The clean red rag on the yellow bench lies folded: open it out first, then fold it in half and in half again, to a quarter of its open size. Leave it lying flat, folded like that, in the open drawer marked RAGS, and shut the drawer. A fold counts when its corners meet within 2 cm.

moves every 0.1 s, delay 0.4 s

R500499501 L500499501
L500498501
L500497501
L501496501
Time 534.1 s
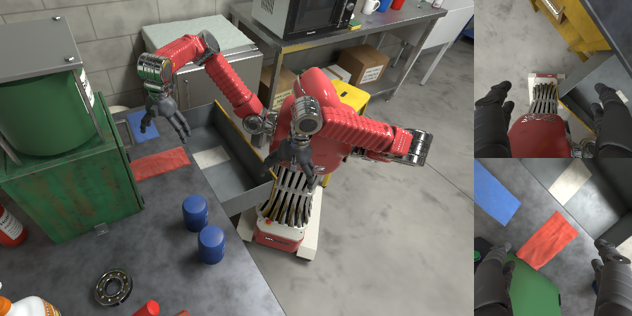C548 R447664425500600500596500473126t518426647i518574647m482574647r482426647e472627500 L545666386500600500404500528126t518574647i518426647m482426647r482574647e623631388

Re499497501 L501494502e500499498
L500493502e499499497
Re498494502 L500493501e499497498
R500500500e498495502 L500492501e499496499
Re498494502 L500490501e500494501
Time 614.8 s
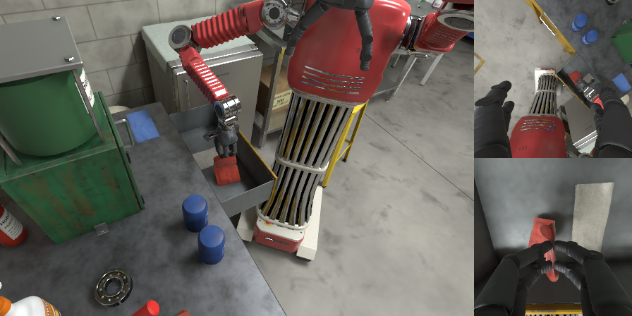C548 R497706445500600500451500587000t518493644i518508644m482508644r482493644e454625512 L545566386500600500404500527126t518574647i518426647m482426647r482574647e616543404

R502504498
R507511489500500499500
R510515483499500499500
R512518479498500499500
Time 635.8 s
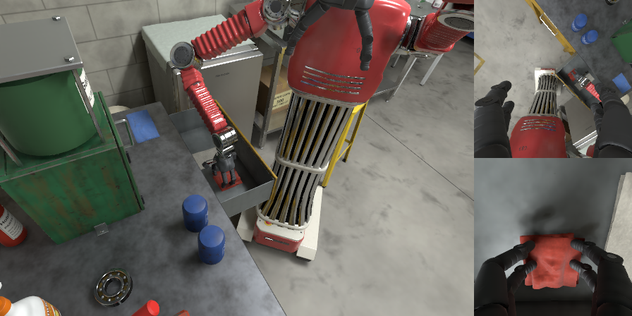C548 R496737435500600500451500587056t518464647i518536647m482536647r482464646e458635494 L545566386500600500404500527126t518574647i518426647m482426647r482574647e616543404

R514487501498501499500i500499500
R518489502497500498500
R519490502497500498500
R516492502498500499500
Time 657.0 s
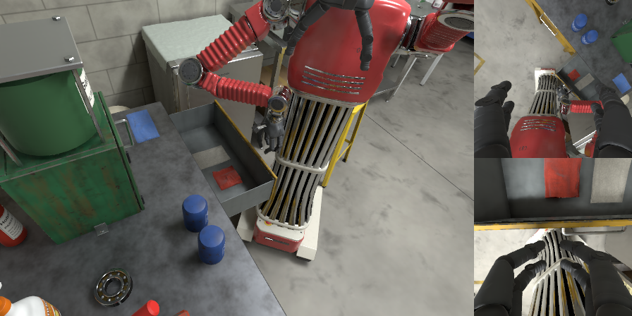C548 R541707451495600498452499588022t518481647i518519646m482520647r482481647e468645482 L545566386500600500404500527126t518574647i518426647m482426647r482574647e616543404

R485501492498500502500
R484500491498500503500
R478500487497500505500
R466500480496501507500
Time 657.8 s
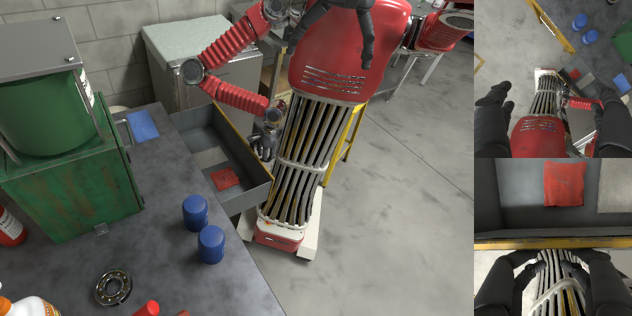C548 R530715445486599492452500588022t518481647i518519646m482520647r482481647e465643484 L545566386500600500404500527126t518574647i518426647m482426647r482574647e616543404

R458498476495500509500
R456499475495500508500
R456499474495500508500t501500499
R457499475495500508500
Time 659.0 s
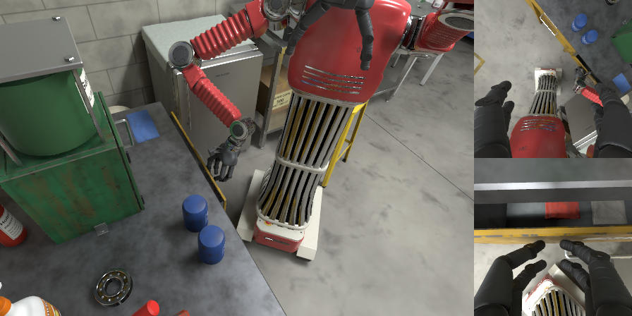C548 R487717421461590479452499588022t519481646i518519647m482520647r482481647e457631487 L545566386500600500404500527126t518574647i518426647m482426647r482574647e616543404

hold
hold
R492497496
R490497495499500502500i500501501
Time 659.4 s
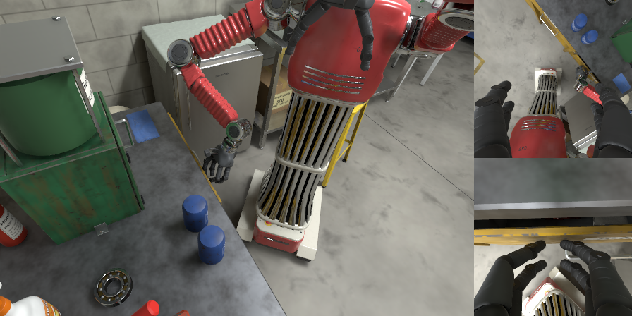C548 R485717420461589478452500588022t518482646i518519646m482520647r482481647e457630487 L545566386500600500404500527126t518574647i518426647m482426647r482574647e616543404

R489496494
R489496494499500503500i500501501
R489495494t501499501
R489496494
R489496494t501499500
R490497495
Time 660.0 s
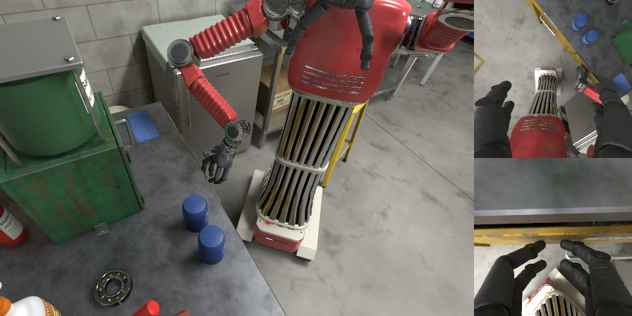C548 R483717419460589478452500588022t518481647i518519646m482520647r482481647e457630487 L545566386500600500404500527126t518574647i518426647m482426647r482574647e616543404

R490497495
R490497495t501499500
R490497494
R490496494
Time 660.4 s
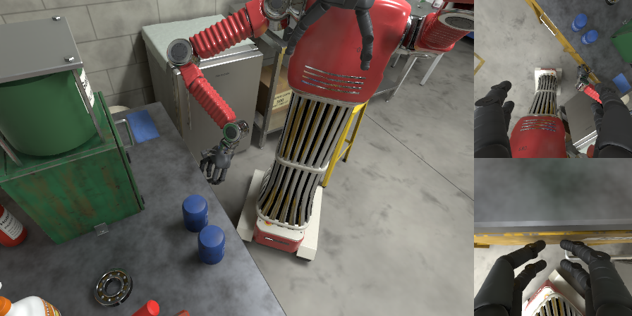C548 R481717418459589478451499587022t518481647i518519647m482520647r482481647e457629487 L545566386500600500404500527126t518574647i518426647m482426647r482574647e616543404

R490496494
R489497494
R488497494
R487496493
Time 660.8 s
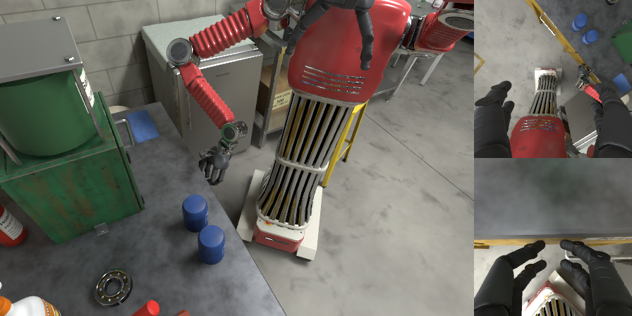C548 R480717417459589478451499587022t518481647i518519647m482520647r482481647e456629487 L545566386500600500404500527126t518574647i518426647m482426647r482574647e616543404

R499500500500500500500
hold
Ri500501501
hold
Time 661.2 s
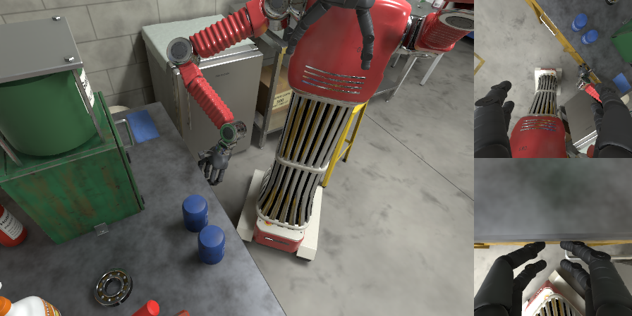C548 R480717417460589478451499587022t518481646i518519646m482520647r482481647e456629487 L545566386500600500404500527126t518574647i518426647m482426647r482574647e616543404

Ri500499500
hold
Rt500498500i500501499m500500499r500499500
R501498501t500494500i500505499m500504499r500496500
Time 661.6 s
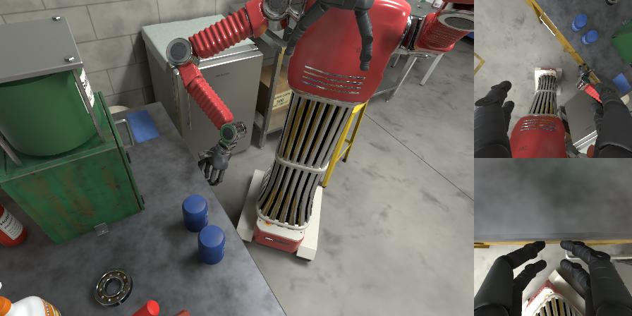C548 R480717417460589478451499587023t519481647i518519647m482520647r482481647e456629487 L545566386500600500404500527126t518574647i518426647m482426647r482574647e616543404

R505497503t500490500i500510500m500508500r500492500
R512497507t500488500i500512500m500511500r500490500
R517496510t500490500i500511500m500511500r500488500
R520494512501500499500t500491500i500510500m500511500r500488500
R520491512502500497500t500491500i500510500m500512500r500488500
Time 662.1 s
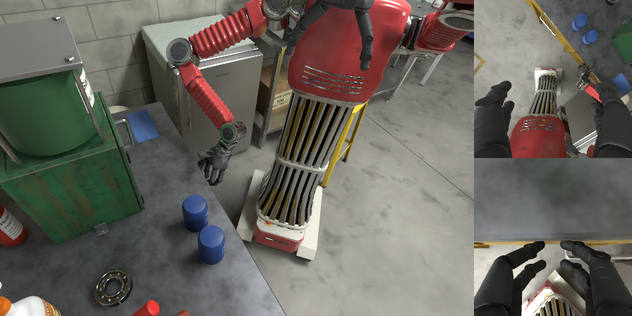C548 R480717417460589478451499587028t519477647i518522646m482521646r482479647e456629487 L545566386500600500404500527126t518574647i518426647m482426647r482574647e616543404

R521486512502500495500t500492500i500510500m500510500r500490500
R521483512503500494500m500507500
R520481512504500493500
R519481512505500492500
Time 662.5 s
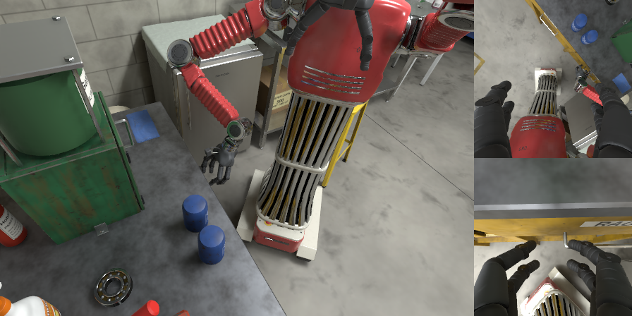C548 R487715421461590479451499587055t519464647i518535647m482534647r482465647e457630487 L545566386500600500404500527126t518574647i518426647m482426647r482574647e616543404

R516484509504500494500
R511489506502500496500
R506494504501500498500
R502497502501500499500
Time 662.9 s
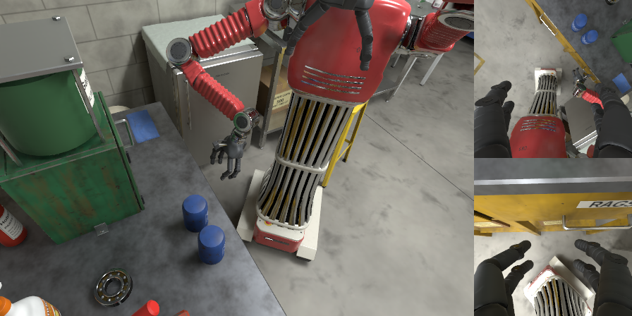C548 R497708426470594483451500587069t519458647i518543647m482542647r482458647e456628488 L545566386500600500404500527126t518574647i518426647m482426647r482574647e616543404

hold
hold
hold
hold
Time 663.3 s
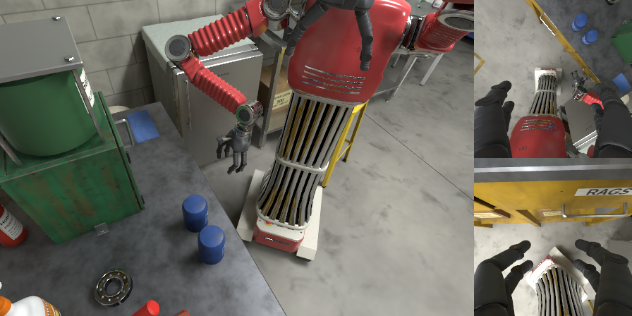C548 R501704429475596486451500587069t519458647i518543646m482543647r482458647e455627488 L545566386500600500404500527126t518574647i518426647m482426647r482574647e616543404

hold
hold
hold
hold
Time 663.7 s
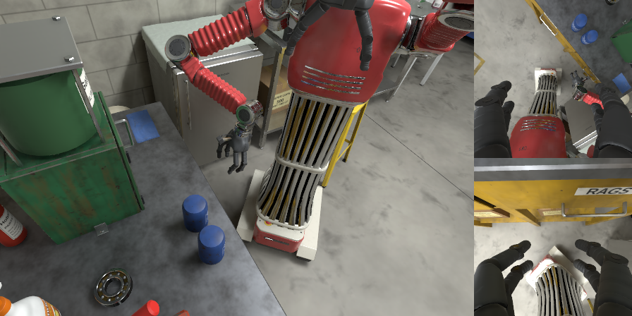C548 R501704429475596487451500587069t519458647i518543646m482543647r482458647e455627488 L545566386500600500404500527126t518574647i518426647m482426647r482574647e616543404

hold
hold
hold
hold
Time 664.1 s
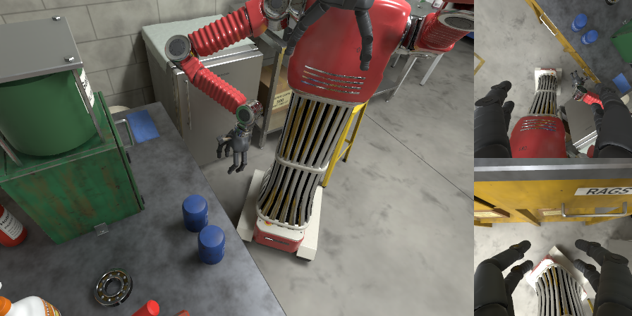C548 R501704429475596487451500587069t519458647i518543646m482543647r482458647e455627488 L545566386500600500404500527126t518574647i518426647m482426647r482574647e616543404

done
